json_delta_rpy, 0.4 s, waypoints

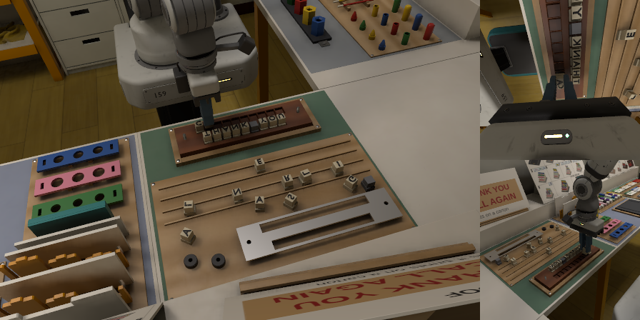R 365 42 852, 0 0 -100, 100 0 0, 14. Camera 922 -12 1349, -64 13 -75, 27 96 -6

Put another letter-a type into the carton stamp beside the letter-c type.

{"arm": {"position": {"x": 0.0, "y": 0.3, "z": -11.3}, "grip": 0.00}}
